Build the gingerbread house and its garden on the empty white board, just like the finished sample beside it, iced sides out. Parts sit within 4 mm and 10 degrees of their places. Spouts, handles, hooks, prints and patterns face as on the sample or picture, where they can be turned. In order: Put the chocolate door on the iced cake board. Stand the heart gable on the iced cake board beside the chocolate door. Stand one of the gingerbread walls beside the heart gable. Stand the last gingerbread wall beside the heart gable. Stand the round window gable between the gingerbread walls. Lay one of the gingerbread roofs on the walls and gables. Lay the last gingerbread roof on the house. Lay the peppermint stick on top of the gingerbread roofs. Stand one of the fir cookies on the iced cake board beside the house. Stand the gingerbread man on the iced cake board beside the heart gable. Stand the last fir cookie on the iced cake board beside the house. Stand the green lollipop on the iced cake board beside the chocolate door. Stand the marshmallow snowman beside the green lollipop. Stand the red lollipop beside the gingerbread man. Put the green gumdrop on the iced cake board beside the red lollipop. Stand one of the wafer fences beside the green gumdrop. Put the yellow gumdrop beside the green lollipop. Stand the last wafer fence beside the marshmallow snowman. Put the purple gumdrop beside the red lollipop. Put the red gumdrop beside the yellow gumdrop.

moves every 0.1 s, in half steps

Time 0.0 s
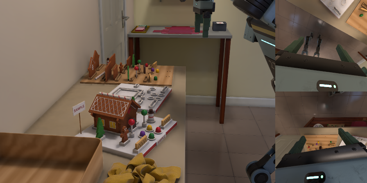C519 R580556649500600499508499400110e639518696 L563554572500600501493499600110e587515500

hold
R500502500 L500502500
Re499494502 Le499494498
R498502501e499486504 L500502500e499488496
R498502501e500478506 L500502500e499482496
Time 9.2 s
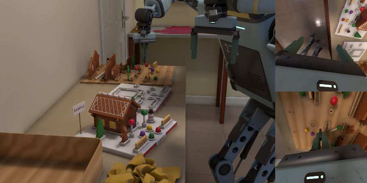C519 R508600662500600498401500483007e561517712 L556559491499600500415499552110e618519446

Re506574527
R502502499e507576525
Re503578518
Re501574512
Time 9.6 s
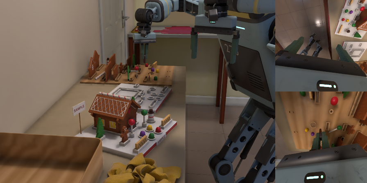C519 R508600662500600498401500483007e562533717 L556559491499600500415499552110e618518446

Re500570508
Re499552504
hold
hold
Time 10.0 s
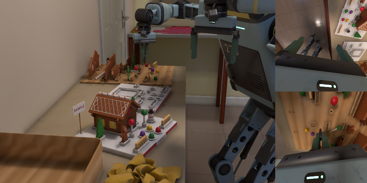C519 R508600662500600498401500483007e562544718 L556559491499600500415499552110e618519446

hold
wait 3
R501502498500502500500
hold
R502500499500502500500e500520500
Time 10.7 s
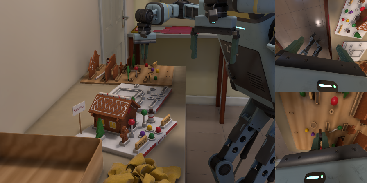C519 R508601662500600498401500484007e562544718 L556559491499600500415499552110e618519446

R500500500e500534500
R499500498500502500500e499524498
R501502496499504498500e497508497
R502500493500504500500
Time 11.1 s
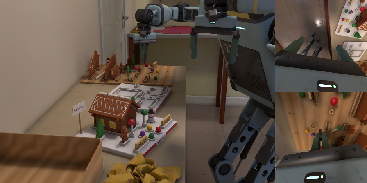C519 R508601661500600498401500486007e561548718 L556559491499600500415499552110e618519446

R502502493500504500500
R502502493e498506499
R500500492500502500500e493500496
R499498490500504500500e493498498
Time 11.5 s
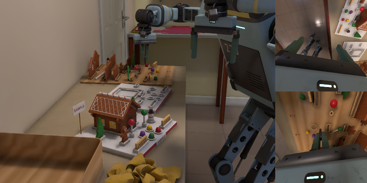C519 R508601659500600498401500488007e561549717 L556559491499600500415499552110e618518446

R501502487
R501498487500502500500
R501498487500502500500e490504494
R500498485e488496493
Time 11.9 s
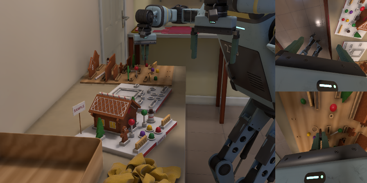C519 R509601657500600498401500490007e559551716 L556559491499600500415499552110e618519446

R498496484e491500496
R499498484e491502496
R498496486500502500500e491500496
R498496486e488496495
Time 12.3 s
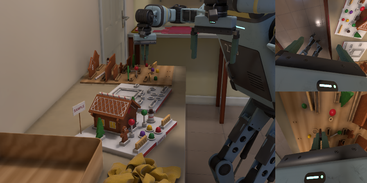C519 R508600653500600498400500490007e556551715 L556559491499600500415499552110e618518446

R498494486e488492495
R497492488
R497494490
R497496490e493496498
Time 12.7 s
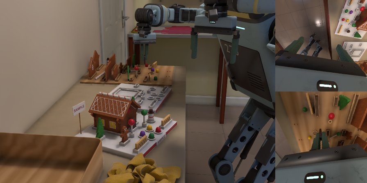C519 R508599651500600498400500490007e554550714 L556559491499600500415499552110e618519446

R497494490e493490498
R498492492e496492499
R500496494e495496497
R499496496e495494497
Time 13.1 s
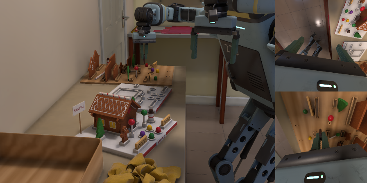C519 R507598649500600498400500490007e552549713 L556559491499600500415499552110e618518446

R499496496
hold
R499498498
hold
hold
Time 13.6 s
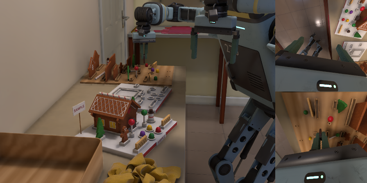C519 R507597648500600498400500490007e552548713 L556559491499600500415499552110e618518446

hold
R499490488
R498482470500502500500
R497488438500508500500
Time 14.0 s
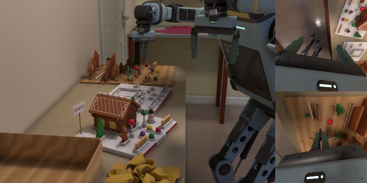C519 R507595644500600498400500492007e549548711 L556559491499600500415499552110e618518446

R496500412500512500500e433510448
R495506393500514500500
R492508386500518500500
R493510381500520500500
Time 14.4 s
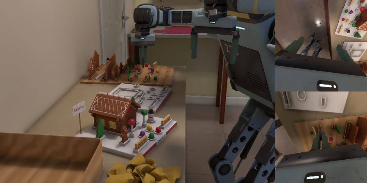C519 R506596621500600498400500504007e533551697 L556559491499600500415499552110e618519446

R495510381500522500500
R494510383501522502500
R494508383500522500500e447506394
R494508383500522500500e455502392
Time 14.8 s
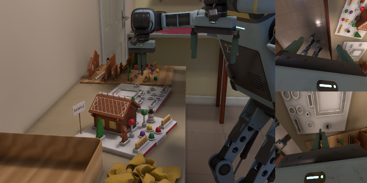C519 R505598596501600499402501520007e520555675 L556559491499600500415499552110e618518446

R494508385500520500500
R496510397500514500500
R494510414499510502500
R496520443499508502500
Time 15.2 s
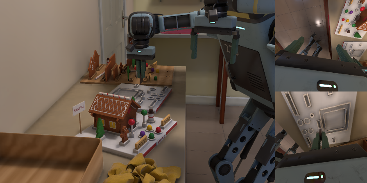C519 R504600575500600499405501530007e514556654 L556559491499600500415499552110e618519446

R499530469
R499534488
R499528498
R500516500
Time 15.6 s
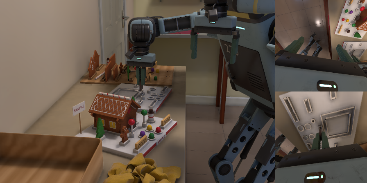C519 R504606573500600499405501531007e514559650 L556559491499600500415499552110e618519446

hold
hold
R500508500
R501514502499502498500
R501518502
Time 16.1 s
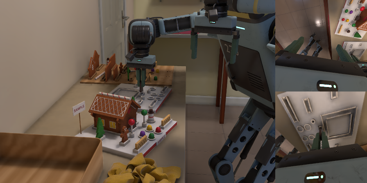C519 R504608573501600498405501532007e514560650 L556559491499600500415499552110e618519446

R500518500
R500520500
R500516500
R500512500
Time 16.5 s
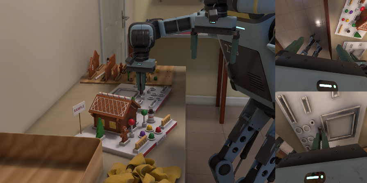C519 R504612573501600498405502532007e514562650 L556559491499600500415499552110e618519446

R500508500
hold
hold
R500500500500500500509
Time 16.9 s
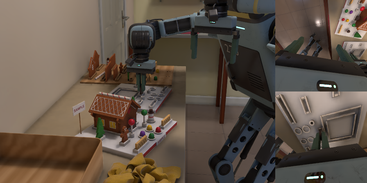C519 R504613573501600498405502532007e514562650 L556559491499600500415499552110e618519446

hold
hold
hold
R500498500
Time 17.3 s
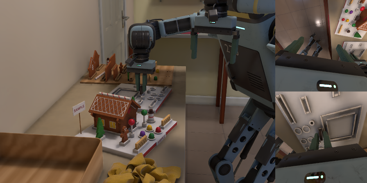C519 R504613573501600498405502532016e514562650 L556559491499600500415499552110e618519446

R500484500
R500466500
R497456503500502500500
R493458512500506500500
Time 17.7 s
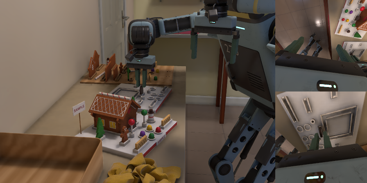C519 R504607573501600498405501532016e514560651 L556559491499600500415499552110e618519446

R481466537500518500500
R469478565499530498523
R456482587499546498500
R449482600498560499500
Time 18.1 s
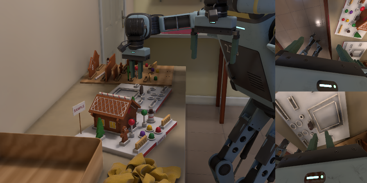C519 R498601585501600498415502552033e515557661 L556559491499600500415499552110e618519446

R447482605497572497500
R447482605497578497500e526484578
R446482603499582498500
R447480600498584499500
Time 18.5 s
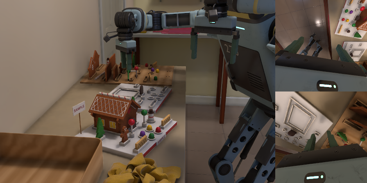C519 R486597607501600495456505590039e521554678 L556559491499600500415499552110e618519446

R450482595496586499500
R450482593498586499500
R449484591498584499500
R451484591496584501500
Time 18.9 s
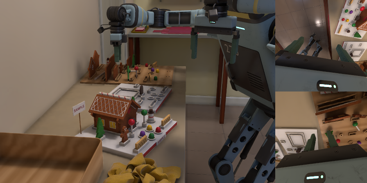C519 R474593628499600492518508598039e527553688 L556559491499600500415499552110e618519446

R452484593499584502500
R450482595499586502500
R448482596499586502500
R447482598497584503500
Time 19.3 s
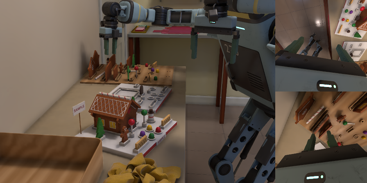C519 R463590648493599493573510568039e531551694 L556559491499600500415499552110e618519446

R446480603499582502500e506484507
R445480607499580502500e498480499
R445480605501574502500
R446484603501564502500
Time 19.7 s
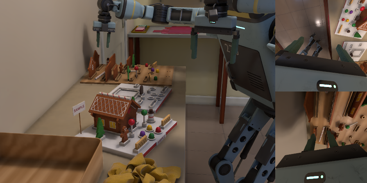C519 R451586671489599497598512515039e530547693 L556559491499600500415499552110e618518446

R451488591501550504500
R459496576501538504500
R474506549502522501500
R486514525502510501500
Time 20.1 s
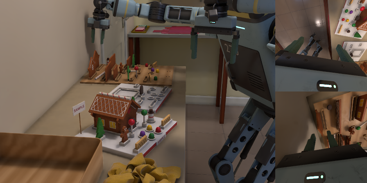C519 R443585687487599500598513485039e526545687 L556559491499600500415499552110e618518446

hold
R499504502
hold
hold
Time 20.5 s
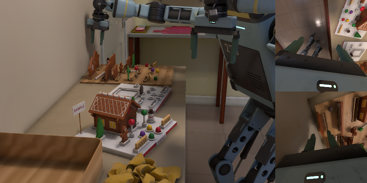C519 R442586688487599501598513484039e526545687 L556559491499600500415499552110e618518446

R499512498
R498526499
R498540499501498498500
R499546498
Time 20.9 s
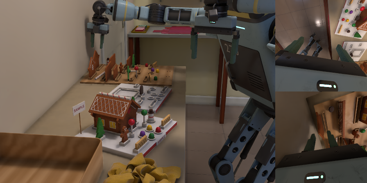C519 R442592688488599501598512485039e526547687 L556559491499600500415499552110e618518446

R499546498
R500540500
R500528500
R500518500
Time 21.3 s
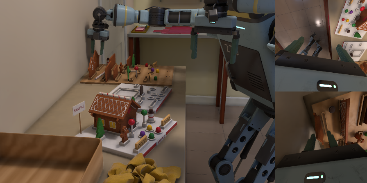C519 R442600688488599501598512485039e526551687 L556559491499600500415499552110e618518446

hold
hold
hold
R500500500500500500469
hold
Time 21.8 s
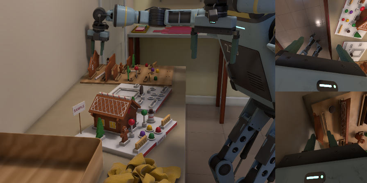C519 R442601688488599501598512485032e526551687 L556559491499600500415499552110e618518446

hold
hold
hold
hold
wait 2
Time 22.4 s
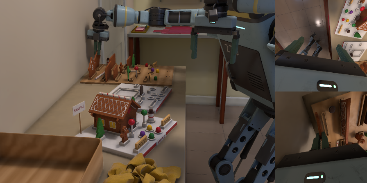C519 R442601688488599501598512485007e526551687 L556559491499600500415499552110e618518446

R500484500
R504462499
R510436497500496500500
R517418493500488500500
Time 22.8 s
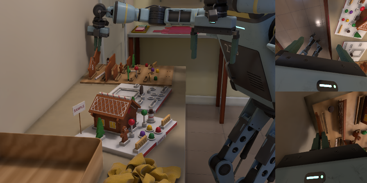C519 R443593687488599501598512486007e526548688 L556559491499600500415499552110e618518446

R522420475500476500500
R526432453499464498500
R534454424501452498500
R544472400501440498500
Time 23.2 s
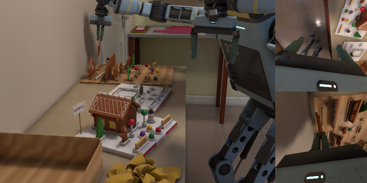C519 R448578678488599499599512512007e529544691 L556559491499600500415499552110e618518446

R552490392501432496500
R554496389501424496500
R554502389501418496500e497502497
R552502390501416496500e490502486
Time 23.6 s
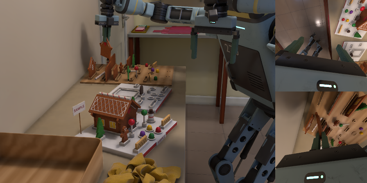C519 R460577654492600495578509562007e530546693 L556559491499600500415499552110e618519446

R550502392501416496500e483500478
R549502395501414498500
R550502396503414497500
R548500399503414497500
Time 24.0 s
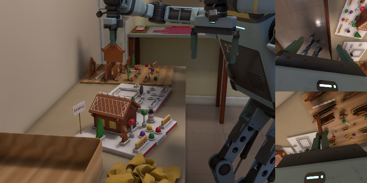C519 R471577632497600494526506596007e526546687 L556559491499600500415499552110e618518446

R548502399502414499500e476490459
R548502399502416499500e474482453
R550498396502416499500e475480447
R550500392502416501500e471478435
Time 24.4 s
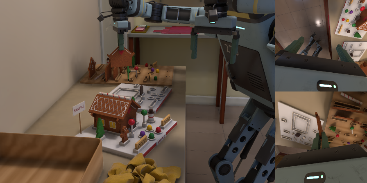C519 R482578610501600496464504593007e520543677 L556559491499600500415499552110e618519446

R550498392502420501500e474480430
R550504392502424501500e474492422
R548504393501432502500e477498419
R548516399502440501500e482504422
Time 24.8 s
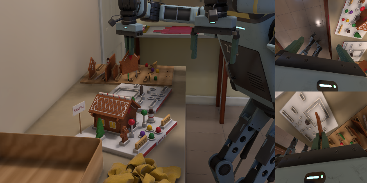C519 R493578587501600499419502559007e514541660 L556559491499600500415499552110e618519446

R537526419501452502500
R525544443500464500500
R513562471500478500500
R504568491498488501500
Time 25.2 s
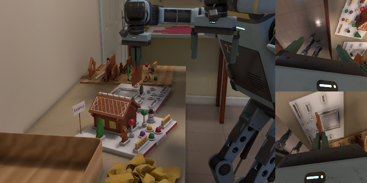C519 R500587574500600500406501534007e513545650 L556559491499600500415499552110e618519446

R499556502
R499538502500498500500
R500518500
hold
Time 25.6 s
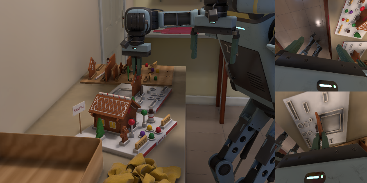C519 R500596574500600499405501531007e513549651 L556559491499600500415499552110e618519446

hold
hold
R501500502
R501500502500502500500
R501506502
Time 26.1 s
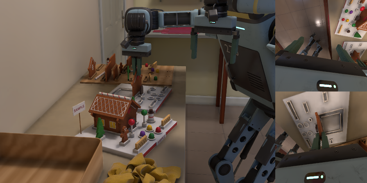C519 R500596574500600499405501532007e513549651 L556559491499600500415499552110e618519446

R501510502
R500512500
R500510500
R500508500
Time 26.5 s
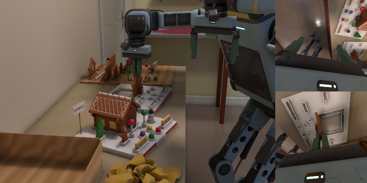C519 R500598574500600499405501532007e513550651 L556559491499600500415499552110e618519446

R500506500
R500504500
hold
hold
hold
